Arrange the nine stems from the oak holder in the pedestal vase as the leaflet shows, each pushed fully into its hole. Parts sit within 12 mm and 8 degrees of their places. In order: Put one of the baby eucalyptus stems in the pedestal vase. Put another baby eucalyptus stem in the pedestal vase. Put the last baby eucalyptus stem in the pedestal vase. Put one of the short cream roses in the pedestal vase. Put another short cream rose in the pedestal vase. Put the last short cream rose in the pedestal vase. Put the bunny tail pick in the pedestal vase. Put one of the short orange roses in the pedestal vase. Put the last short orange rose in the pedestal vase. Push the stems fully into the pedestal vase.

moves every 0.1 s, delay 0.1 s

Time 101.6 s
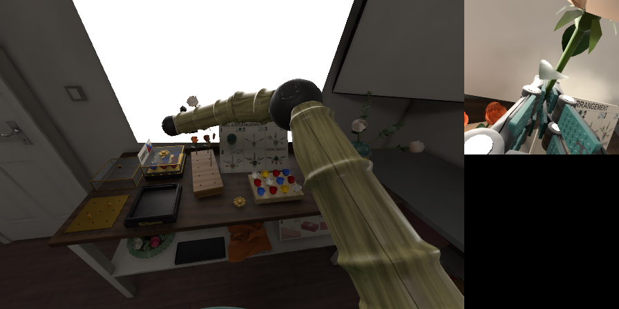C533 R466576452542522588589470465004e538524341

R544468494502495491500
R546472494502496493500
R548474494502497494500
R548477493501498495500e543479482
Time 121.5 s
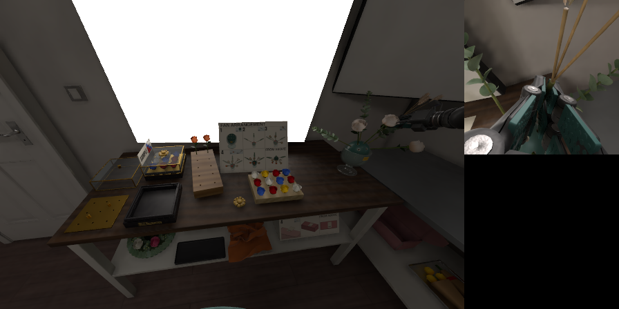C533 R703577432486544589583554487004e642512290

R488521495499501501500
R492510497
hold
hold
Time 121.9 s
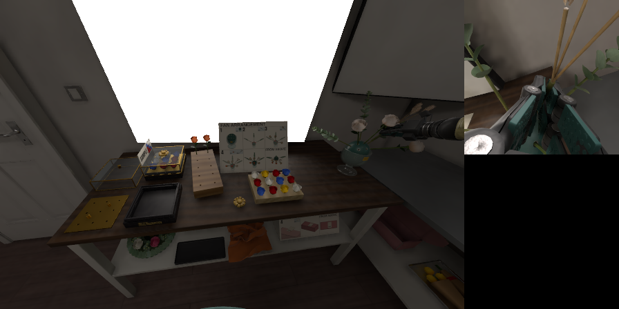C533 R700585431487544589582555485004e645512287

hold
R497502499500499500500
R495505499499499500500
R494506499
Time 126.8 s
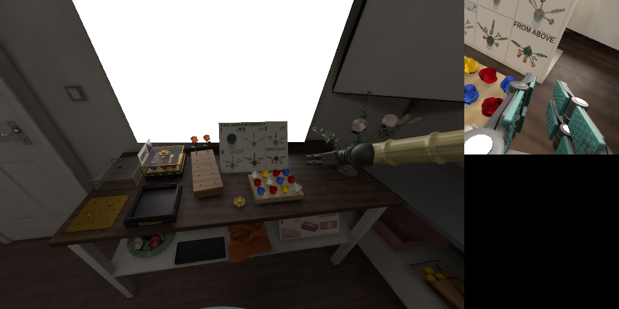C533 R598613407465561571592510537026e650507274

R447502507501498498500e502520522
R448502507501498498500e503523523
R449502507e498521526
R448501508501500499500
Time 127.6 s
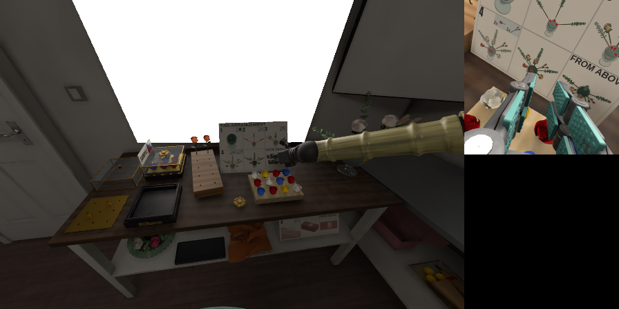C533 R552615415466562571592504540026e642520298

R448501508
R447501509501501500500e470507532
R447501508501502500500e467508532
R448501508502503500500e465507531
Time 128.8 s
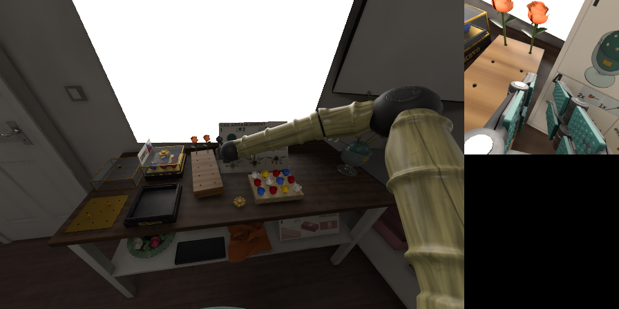C533 R483618430476558578596502528026e593530338

R465510531503504501500e457520518
R474511535502503501500e465520514
R484511535e473519511
R492509530501501500500e482517508
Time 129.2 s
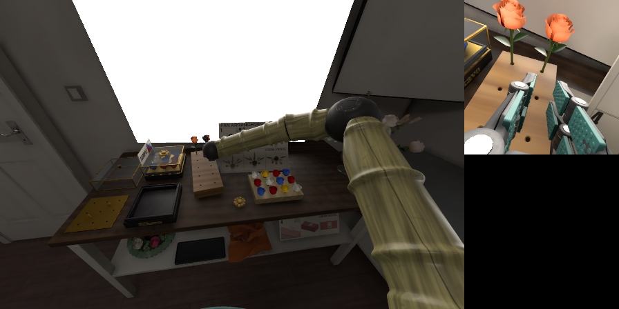C533 R467623443480556581598502522026e574538346

R498505523e489511505
R500502512
R502500504
hold
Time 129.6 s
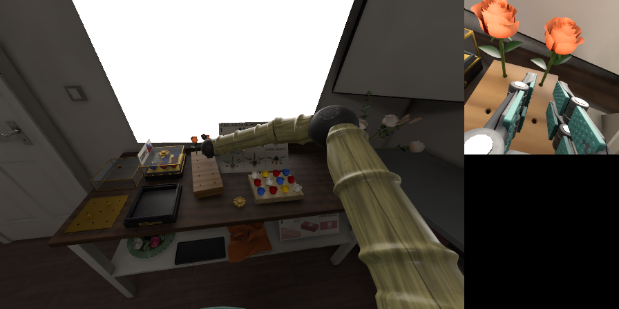C534 R465626453481555581598502521026e568543348

hold
hold
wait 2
R501500500
hold
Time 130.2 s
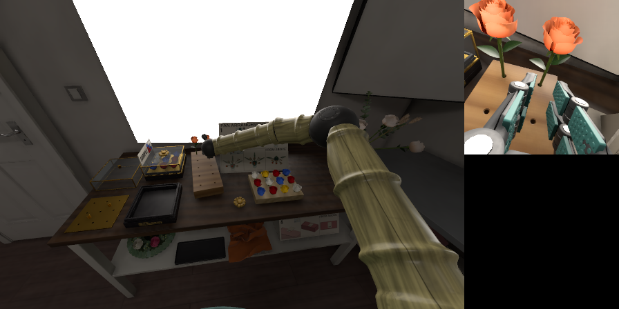C533 R465626453481555581598502521026e568543348

hold
hold
R497504509
R494510519500501499500
R493516524
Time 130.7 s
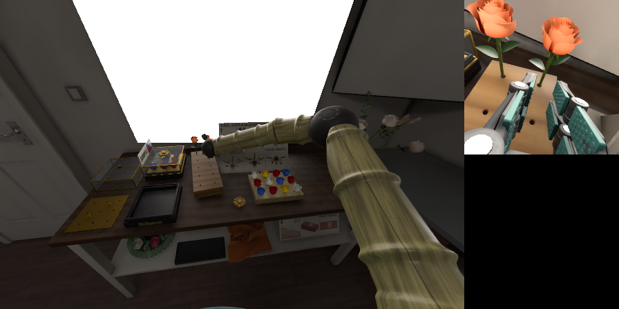C533 R465626455481555581598502521026e567544349

R493516525
R495512520
R497509512
R498504505e498509502
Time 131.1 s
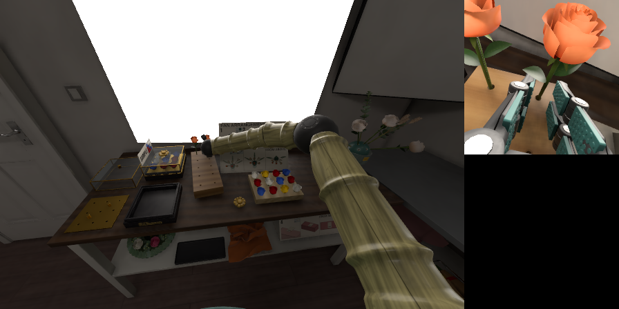C533 R463633465482556581598501520026e559551351

hold
hold
R500500500500500500474
hold
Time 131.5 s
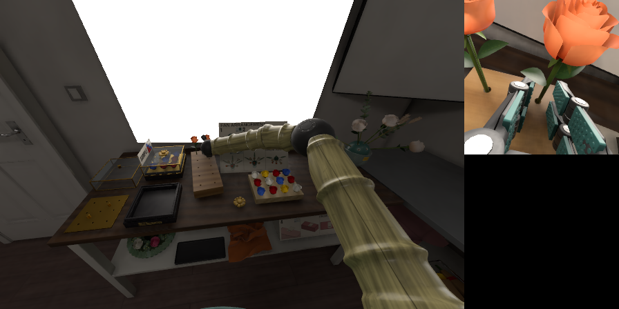C533 R462634466482555581598501520026e559553351

hold
hold
R500498500
R500490499
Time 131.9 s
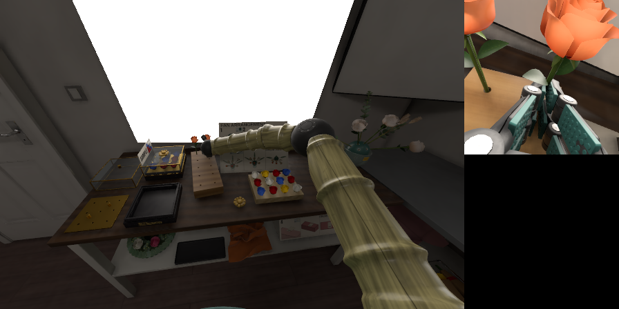C533 R462634467482555581598501520004e559553351

R500480499
R500471499
R500468499
R500479499
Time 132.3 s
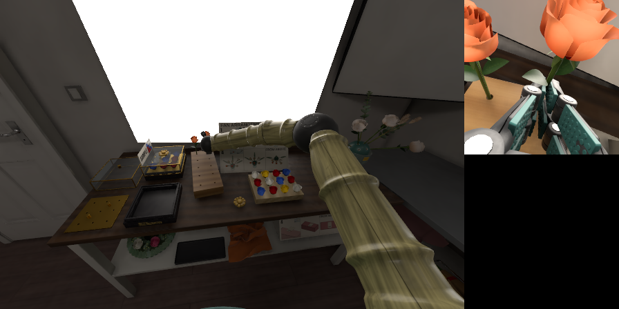C533 R462626466482555581598501520004e559547350

hold
R500500501
hold
R500497499
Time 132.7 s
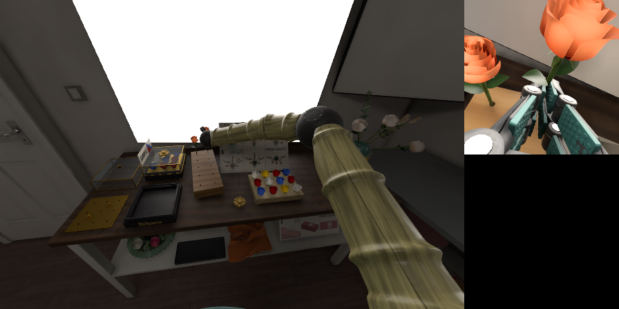C534 R462621466482555581598501520004e559543349

R500489498e504496499
R501479496
R504469488498500499500
R507463480497500498500
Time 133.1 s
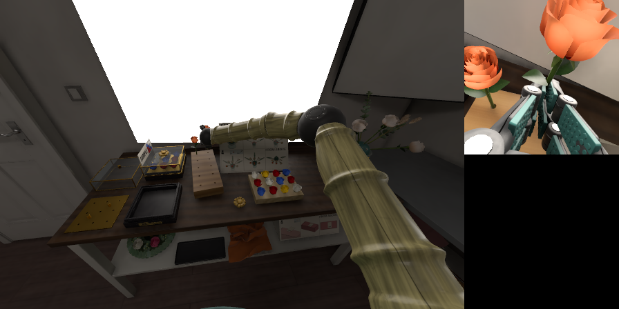C534 R462617465482555581598501520004e560541348

R514462472496501498500
R521466466495503498500e525464482
R529471464495505499500
R534476464495507500500
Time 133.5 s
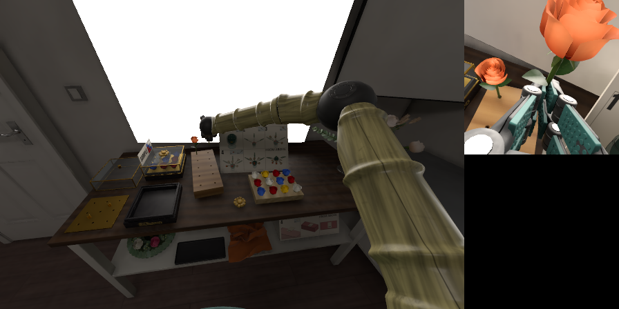C533 R468601454485560579598500518004e568526342

R539481467496510501500
R544486470497512502500e533479481
R548490474499513503500e535484481
R551492478500514504500e534487481
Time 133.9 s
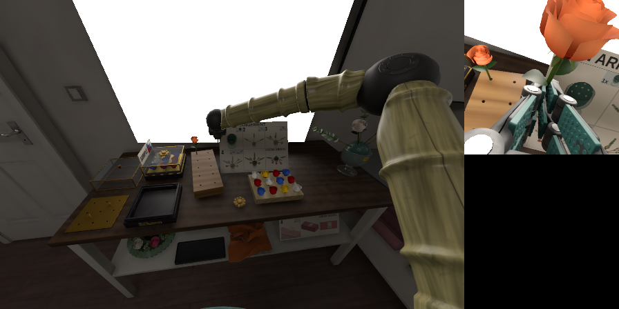C533 R485592439494563577600503505004e583514333

R552493480501515505500e533490482
R552495482501516505500e533492482
R554496485502516505500e532495483
R555497487503516505500e532497483
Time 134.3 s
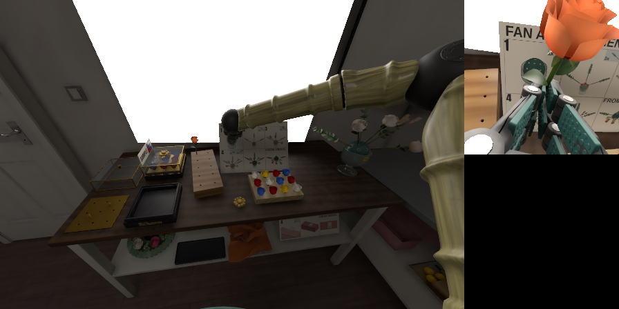C533 R507588429506562578598510484004e598509324

R555498488504516506500e532500483
R555498489505516506500e531501483
R555499490505516506500e530503483
R556500491505516506500e530505483
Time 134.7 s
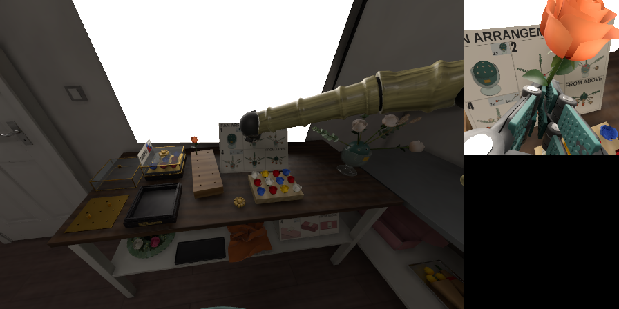C533 R531587424519558579590521463004e612509316

R556500492505516506500e530506483
R556499492505516505500e529507483
R555500492506516505500
R555500492506515506500
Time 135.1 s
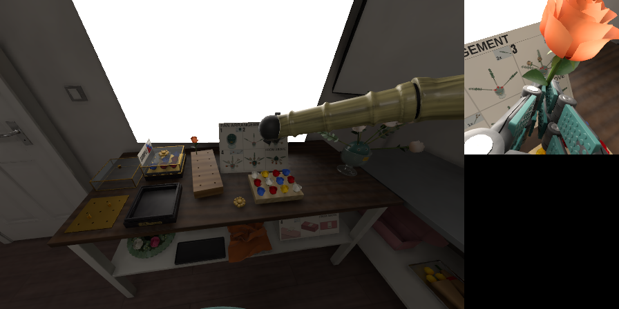C533 R555587419533554578577532445004e626511308

R556500492506515506500
R556500492506515505500e528512481
R555500493507514505500e528514481
R555500493507514505500e527514480
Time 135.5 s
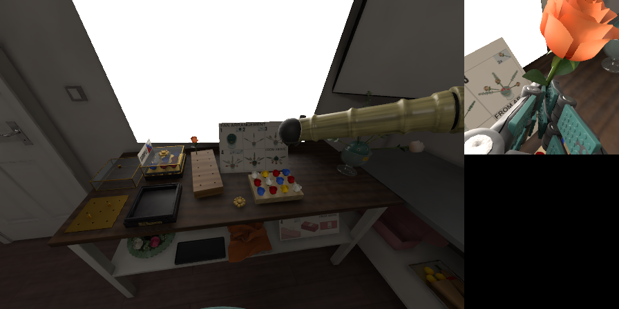C533 R580586416545550574560544433004e638515299

R555500492506514505500e525513480
R554500492506513505500e524513479
R554500492507513504500e523513478
R554500491507513504500e522515478
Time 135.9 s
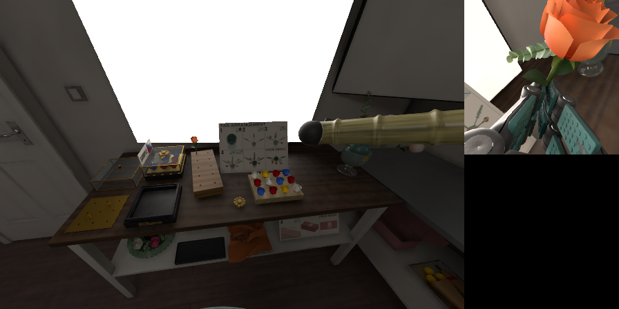C533 R604587412555547569542555428004e650521289

R554500491507512504500e522516478
R554501491507512504500e521515478
R554502491506511504500e519515478
R554502492506510503500e518516478
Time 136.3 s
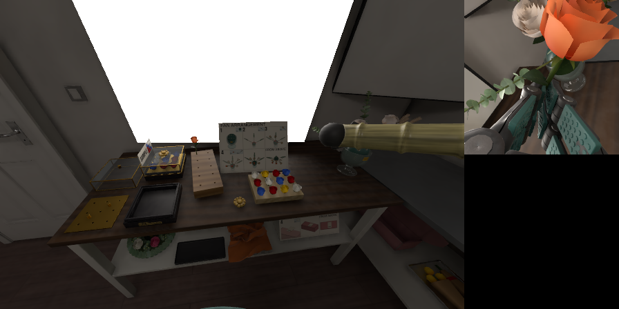C533 R628587408565544562524565428004e660528279

R554502492507510503500e517516478
R553503492507510503500e516517479
R553504493506509503500e515517480
R552506495505507502500e513516482
